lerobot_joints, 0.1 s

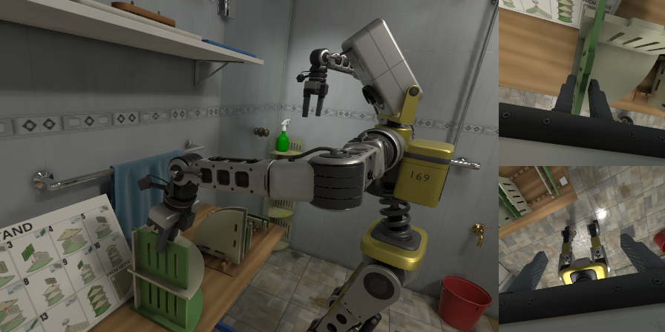R joints 147 24 -109 94 -39 95 -117, 348 -77 520, 0 0 -100, 0 -100 0, 110. L joints 75 99 -83 90 92 -64 3, 364 597 231, 30 6 -95, 20 -98 0, 21. Torso joints 445. Base. Camera -108 928 602, 57 -77 -28, -79 -61 8
{"right_j1.pos": 146.9, "right_j2.pos": 24.1, "right_j3.pos": -109.3, "right_j4.pos": 94.2, "right_j5.pos": -39.1, "right_j6.pos": 94.9, "right_j7.pos": -116.9, "right_grip.pos": 100, "left_j1.pos": 74.7, "left_j2.pos": 99.5, "left_j3.pos": -82.9, "left_j4.pos": 90.3, "left_j5.pos": 91.6, "left_j6.pos": -64.2, "left_j7.pos": 2.8, "left_grip.pos": 19, "t1.pos": 444.7, "forward.pos": 0.0, "left.pos": 0.0, "turn_left.pos": 0.0}

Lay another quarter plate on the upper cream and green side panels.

{"right_j1.pos": 146.9, "right_j2.pos": 24.1, "right_j3.pos": -109.4, "right_j4.pos": 94.2, "right_j5.pos": -39.1, "right_j6.pos": 94.9, "right_j7.pos": -116.9, "right_grip.pos": 100, "left_j1.pos": 76.4, "left_j2.pos": 101.8, "left_j3.pos": -77.3, "left_j4.pos": 94.7, "left_j5.pos": 90.9, "left_j6.pos": -72.0, "left_j7.pos": 5.4, "left_grip.pos": 19, "t1.pos": 444.8, "forward.pos": 0.0, "left.pos": 0.0, "turn_left.pos": 0.0}
